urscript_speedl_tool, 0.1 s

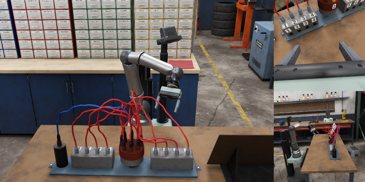R 146 725 1389, -32 67 -67, -91 0 42, 100. Base. Camera 917, -1 41 91, 100 2 0

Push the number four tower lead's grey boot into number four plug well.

halt
